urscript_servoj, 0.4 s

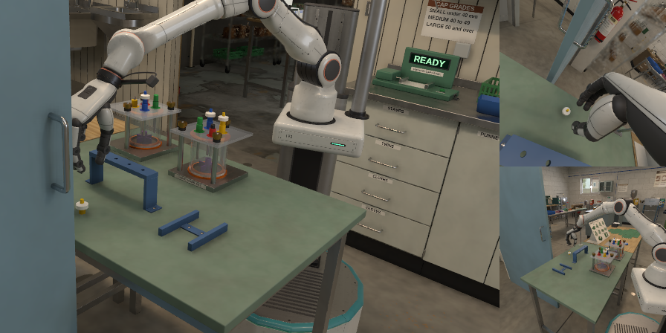R joints 41 49 66 8 36 -37, 703 -483 128, -2 1 -100, 90 -43 -2, 40, tips 21 36 177, 34 97 178, 9 97 178, -14 57 94, -31 55 85. Torso joints 540. Base. Camera 1745 92 611, -92 -16 -37, -21 97 11
servoj([0.7116, 0.8617, 1.1457, 0.1397, 0.6293, -0.6371])
rq_move(180)
set_thumb([0.021, 0.036, 0.177])
set_index([0.034, 0.097, 0.178])
set_middle([0.009, 0.097, 0.178])
set_ring([-0.014, 0.057, 0.094])
set_little([-0.031, 0.055, 0.085])
set_torso([0.540])
set_base([0.000, 0.000, 0.0000])

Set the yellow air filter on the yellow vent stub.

servoj([0.6630, 0.9904, 1.0668, 0.0546, 0.5166, -0.4244])
set_middle([0.009, 0.096, 0.178])
set_ring([-0.014, 0.057, 0.093])
set_little([-0.030, 0.055, 0.085])
set_base([0.000, 0.000, 0.0001])
